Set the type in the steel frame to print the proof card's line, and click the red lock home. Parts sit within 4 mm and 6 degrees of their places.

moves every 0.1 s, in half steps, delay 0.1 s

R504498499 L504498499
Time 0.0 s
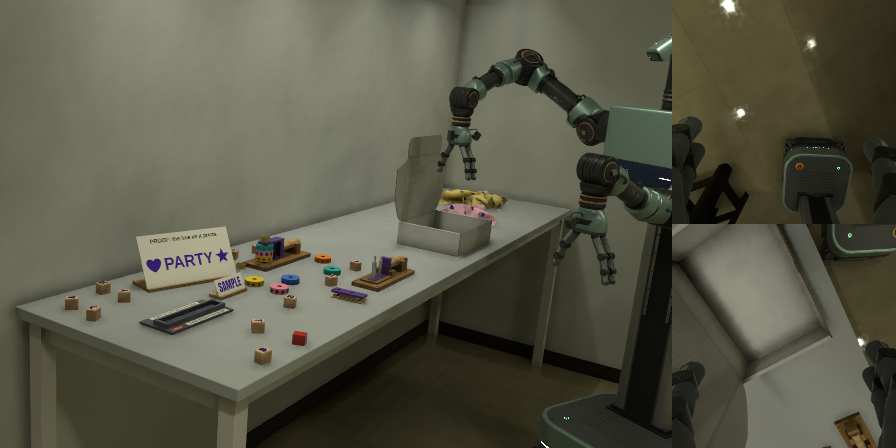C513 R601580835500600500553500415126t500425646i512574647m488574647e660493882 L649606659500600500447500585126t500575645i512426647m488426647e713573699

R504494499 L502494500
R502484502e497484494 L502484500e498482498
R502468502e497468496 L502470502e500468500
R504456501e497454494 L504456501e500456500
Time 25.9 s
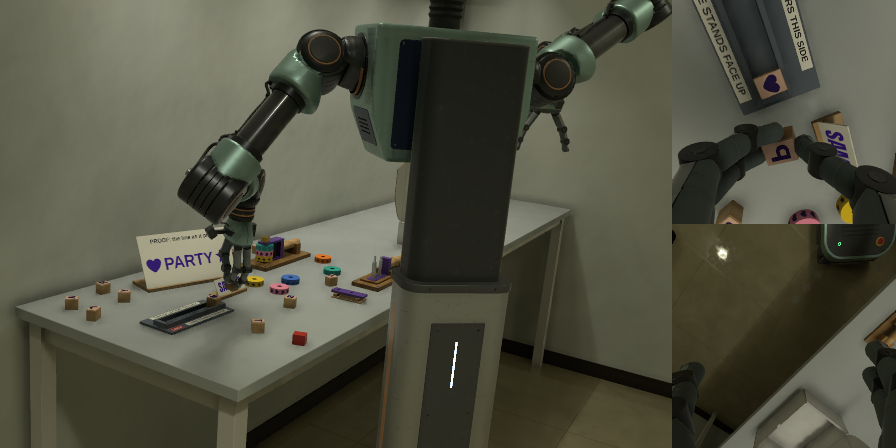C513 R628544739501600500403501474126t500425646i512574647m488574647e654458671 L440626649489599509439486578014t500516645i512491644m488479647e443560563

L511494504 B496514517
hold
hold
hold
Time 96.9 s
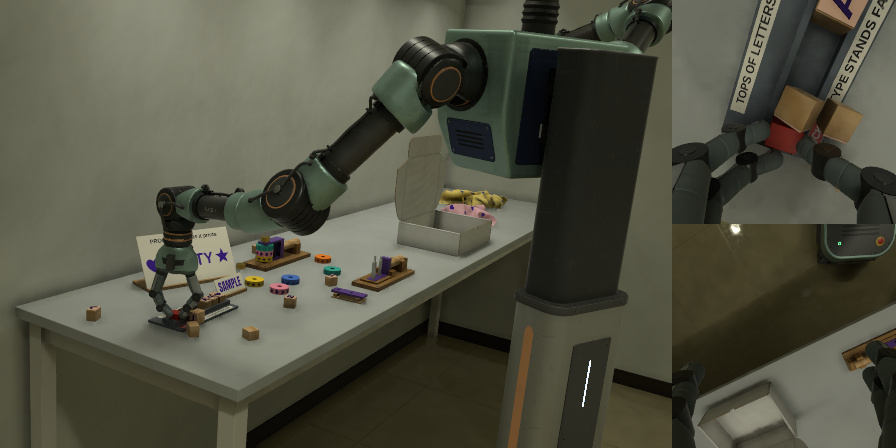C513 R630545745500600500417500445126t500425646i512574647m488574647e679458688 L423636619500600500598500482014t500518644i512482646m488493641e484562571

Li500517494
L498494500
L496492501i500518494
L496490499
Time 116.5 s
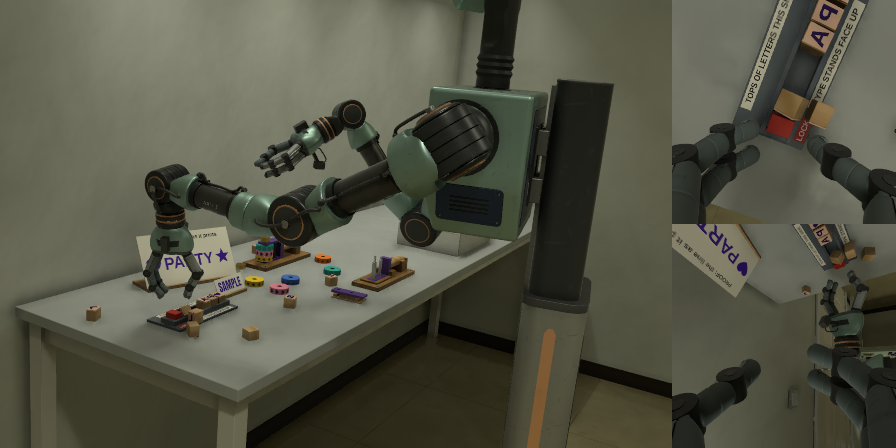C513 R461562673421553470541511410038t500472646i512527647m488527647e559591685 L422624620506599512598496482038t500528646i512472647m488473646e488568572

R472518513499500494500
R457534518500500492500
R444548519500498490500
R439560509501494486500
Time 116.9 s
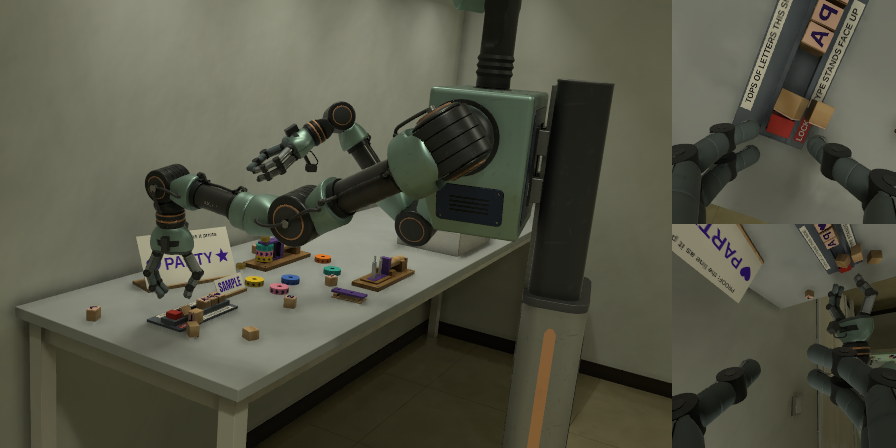C513 R453568677423557470542509410038t500472646i512527647m488527647e553590681 L422624620506599512598496482038t500528646i512472647m488473646e488568572

R437570500501490484500
R438576483503486481500
R443576470503484481500
R453576454503480481500
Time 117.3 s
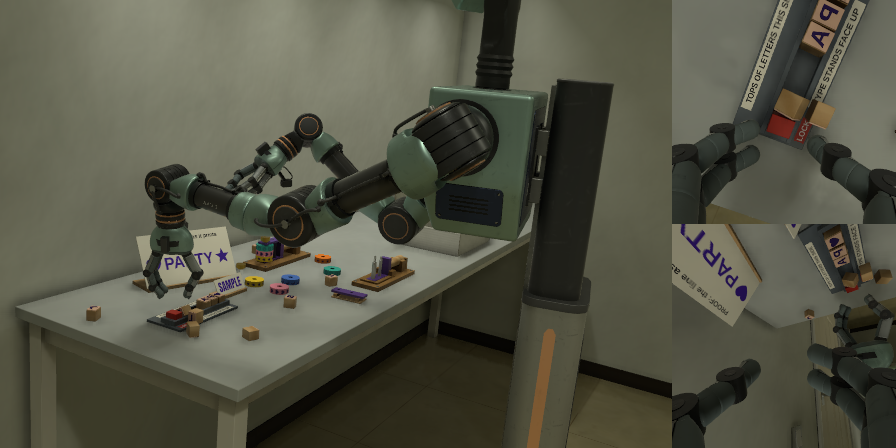C513 R440584676434566464551503414038t500472646i512527647m488527647e540587672 L422624620506599512598496482038t500528646i512472647m488473646e488568572

R460578440503476481500
R470576424503472481500
R478572413505468481500
R488572403505464481500
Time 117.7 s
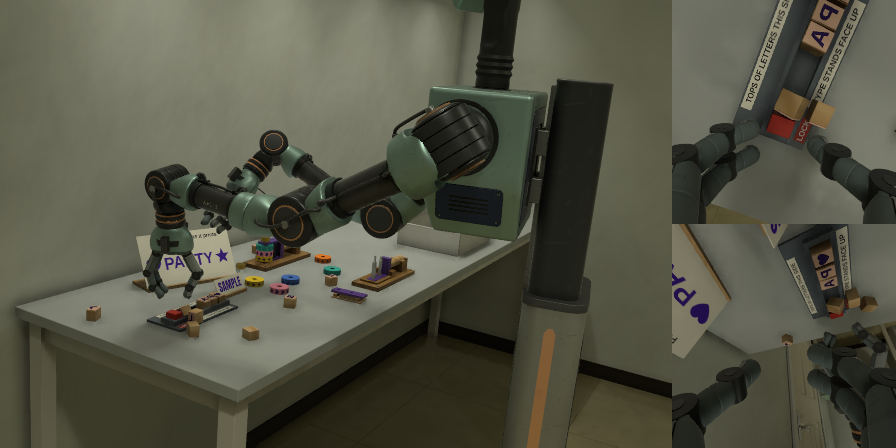C513 R432601662452575454566496425038t500472646i512527647m488527647e530582661 L422624620506599512598496482038t500528646i512472647m488473646e488568572

R497568397503462483500
R509564395503462485500
R515556406502466487500
R518550421502470489500
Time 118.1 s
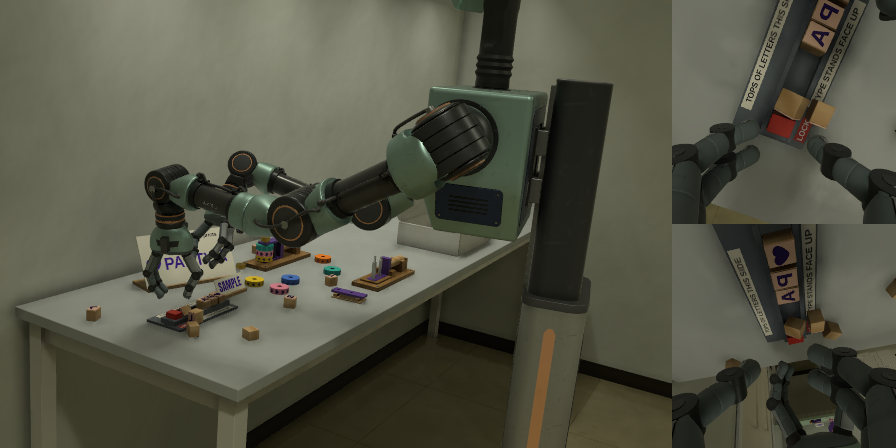C513 R432616640476580446583489446038t500472646i512527647m488527647e523577651 L422624620506599512598496482038t500528646i512472647m488473646e488568572

R516540446501478494500
R512534467501488496500
R507526484500494498500
R503514495
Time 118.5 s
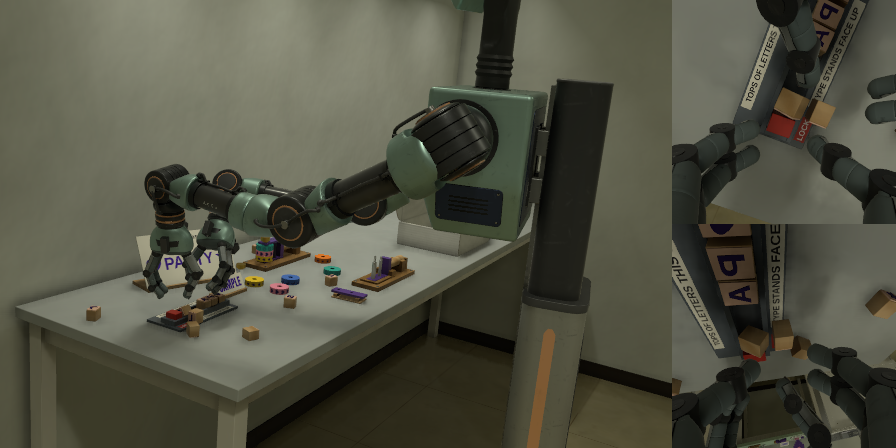C513 R435625629488581443589484458038t500472646i512527647m488527647e521574648 L422624620506599512598496482038t500528646i512472647m488473646e488568572

hold
hold
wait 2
R504498499
R504500499
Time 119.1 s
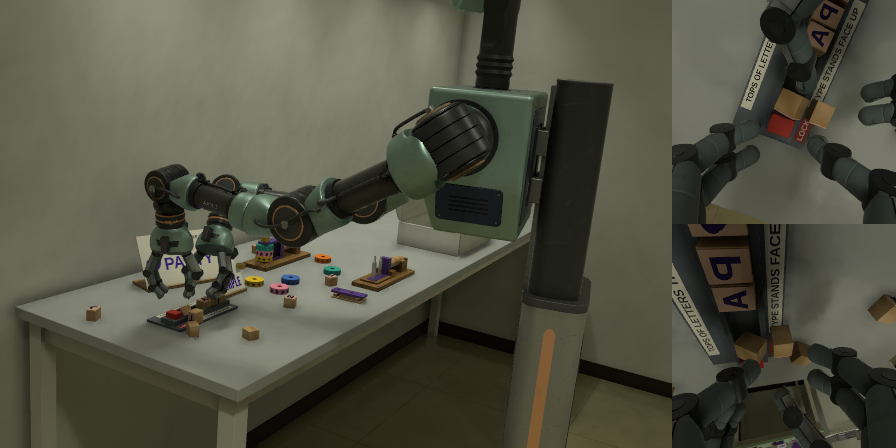C513 R435626629488581443590484459038t500472646i512527647m488527647e521574648 L422624620506599512598496482038t500528646i512472647m488473646e488568572

R504504499
R504512501
R504522501
R504528499
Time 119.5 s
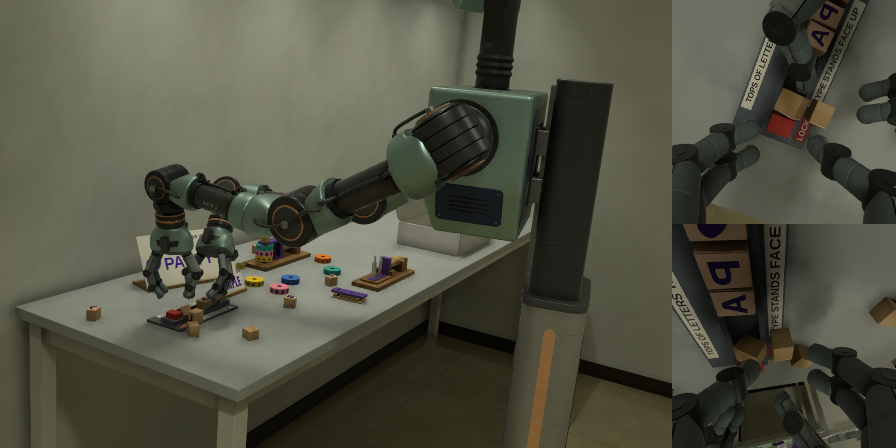C513 R435629629488581443590484459038t500472646i512527647m488527647e521574649 L422624620506599512598496482038t500528646i512472647m488473646e488568572

R504528499 L502500498500502500500
R504524499 L499506496
R504522499 L499510496500502500500
R504516499 L499514496500502500500
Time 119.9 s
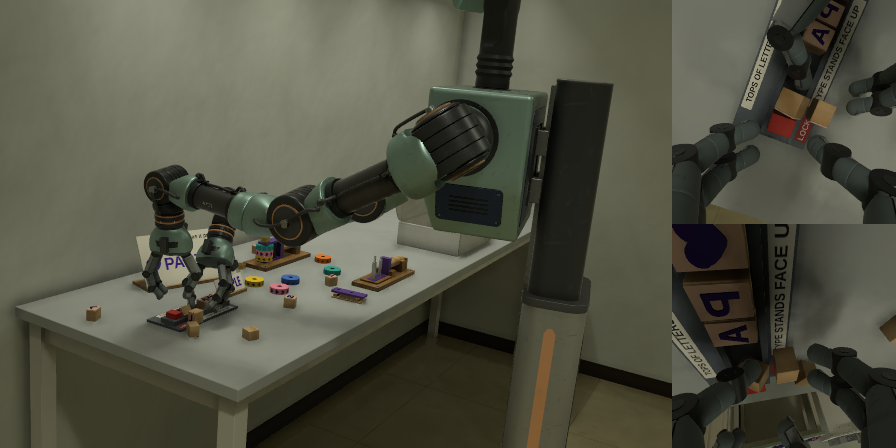C513 R435635630488581443590484459038t500472646i512527647m488527647e520573650 L421625619506599512598496481038t500528646i512472647m488473646e487568572

R504510499 L499520496500502500500
R502506500 L502524498500502500500
R504506497 L502524498
R504508497 L502522498
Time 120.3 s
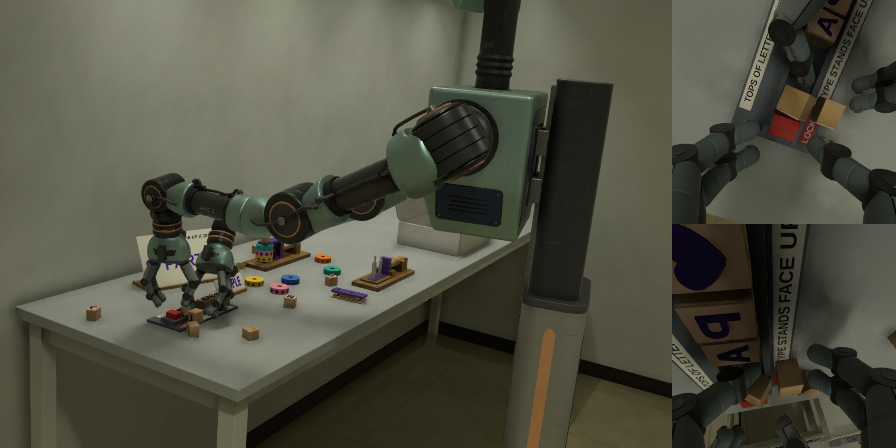C513 R435637630488581443590485459037t500473645i512527647m488527647e519572650 L421630619507599512598496479038t500528646i512472647m488473646e486566572

R506512497t500498501 L502520498
R507516495t500497501 L502516500
R509518494t500495502 L502512498
R509520494501500496500t500494502 L502508498
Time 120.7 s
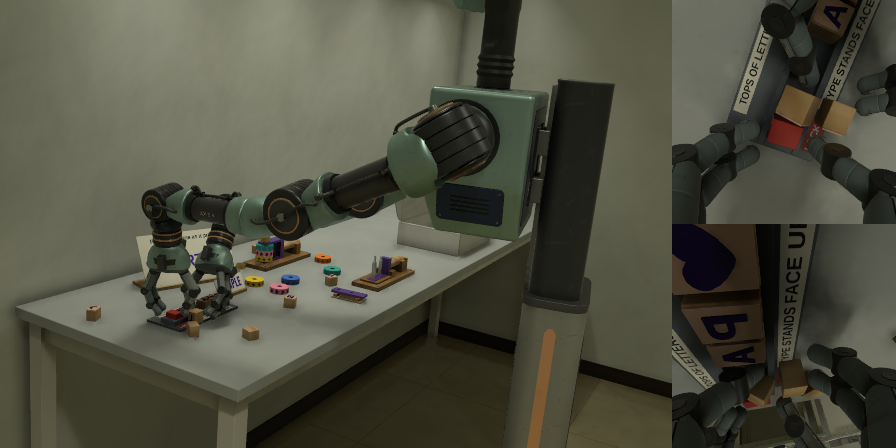C513 R434638630486581443590486458034t500476644i512527647m488527647e519571651 L421634619507599512598496479038t500528646i512472647m488473646e485565572

R511522492t500493503
Rt500491503
Rt500489504 L498500500
Rt500488504
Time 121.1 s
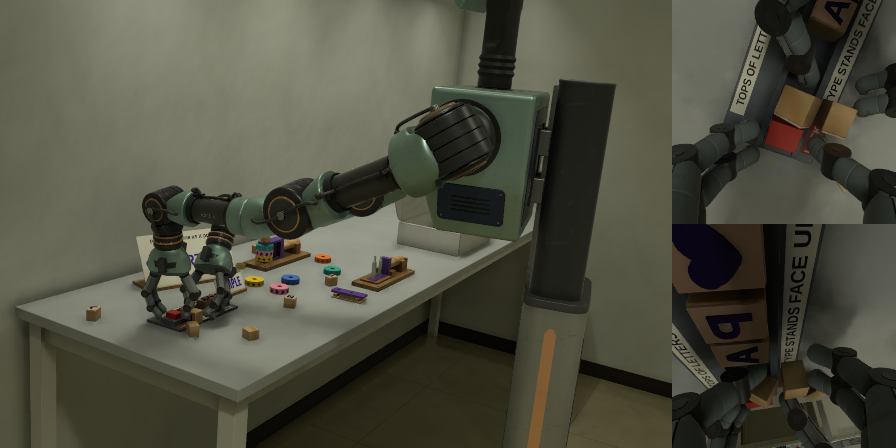C513 R434638630486582444590487458032t500478643i512527647m488527647e519571651 L421635619507599512598496479038t500528646i512472647m488473646e485564572

Rt500487504
Rt500486504
Rt500485504
Rt500484504
Rt500483504 L500500498
Rt500482504 Lt500496500i500504500m500504500
R513524492t500481504 Lt500488500i500512500m500512500
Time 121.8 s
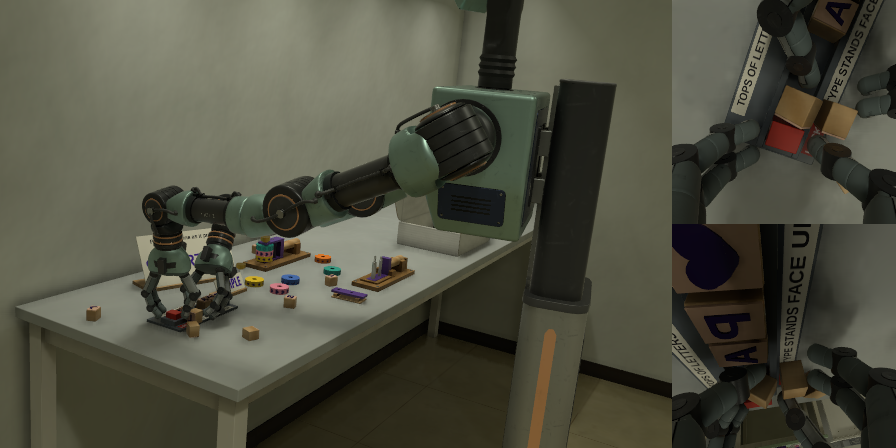C513 R434638630486582444590487458034t500476644i512527647m488527647e519571651 L421635619506599512598496479037t500527646i512473647m488473646e485564572

R513526492t500480504 Lt500488500i500512500
R515530491t500479505 L500502498t500495500i500505500m500501500
R515534491t500478505 Lt500494497i500502498m500507497
R516536489t500477505 Lt500481490i500512494m500518493
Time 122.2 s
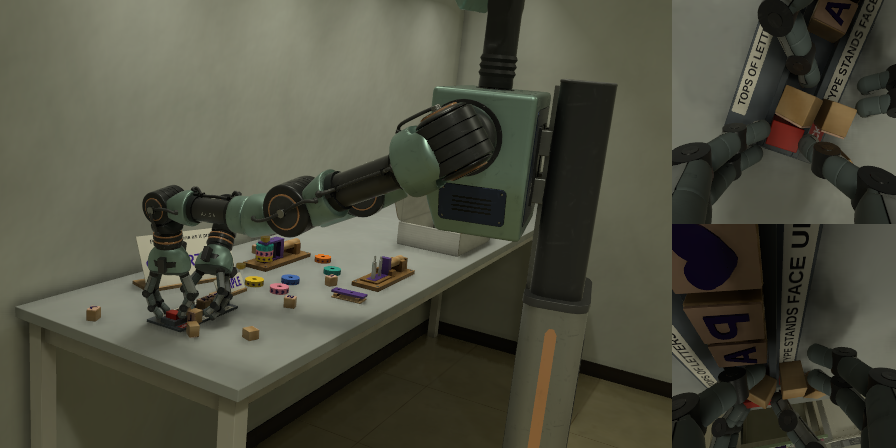C513 R434638630485582444590488458034t500476644i512527647m488527647e519571651 L421635619506599512598496479026t500520646i512480647m488474648e484564572

R516538489 Lt500471483i500522489m500529488
R518540488 Lt500471483i500523489m500531487
Rt500475505 Lt500471484i500526489m500533486
R518540488 Lt500473486i500528488m500534486
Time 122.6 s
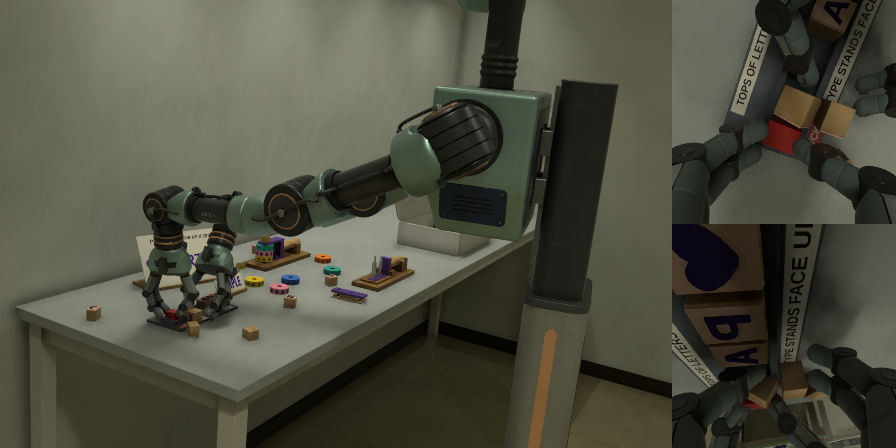C513 R434638630484582444590489458033t500477644i512527647m488527647e519571651 L422635619506599512598497479021t500515643i512480646m488474647e484564572

Lm500534485
Rt500474505 Lt500474486
hold
Rt500473505
hold
Rt500472504
hold
Rt500471504 Lt500476489i500525490m500531488
Lt500481492i500521492m500527490
L498500498t500485494i500518493m500524491
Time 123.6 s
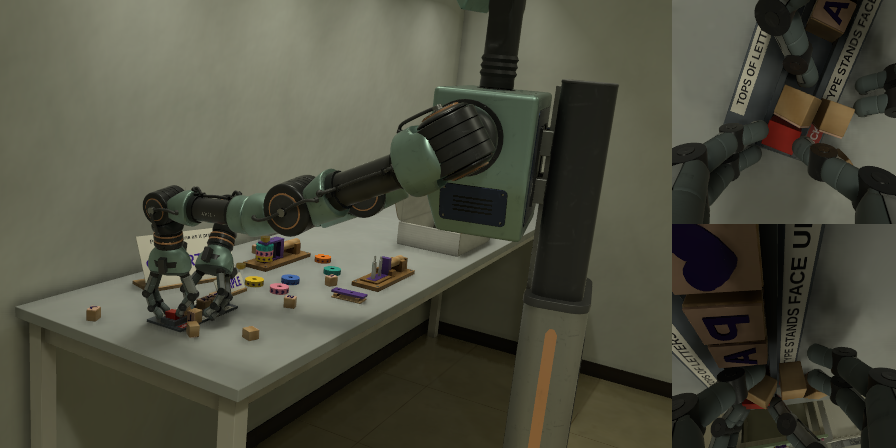C513 R434638630484582444590489458034t500476643i512527647m488527647e519571650 L422635619506599512598497479022t500515643i512480646m488474648e484564572

Rt500471505 L498498498t500487495i500517494m500523491
L498494500t500488496m500523492
L496492501t500491497i500517494m500502500
Rt500471505 L496494499t500490497i500519494
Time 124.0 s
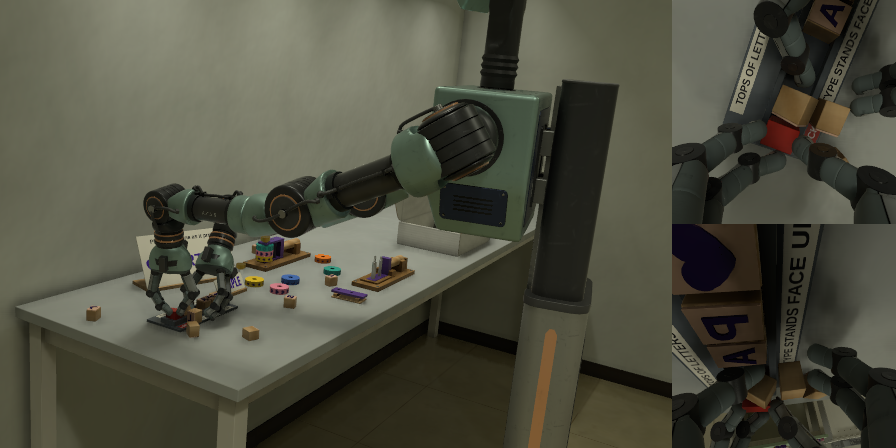C513 R434638630484582444590489458034t500476644i512527647m488527647e519571650 L422633619506599512598496479011t500515644i512478646m488495640e485565572

Rt500471504 L494492499
L494490499t500490497i500518494m500499501
R517536491t500470504 L494486501
R515530491 L496486499m500500501
